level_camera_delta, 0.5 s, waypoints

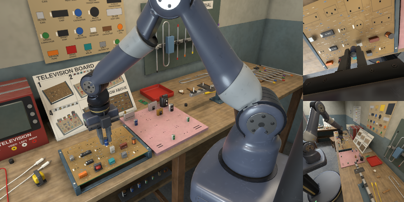R -184 472 604, 0 100 0, 82 0 57, 16. Base. Camera 564, -2 47 88, 100 4 0

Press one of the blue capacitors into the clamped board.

R480536486500500501484 B500500500
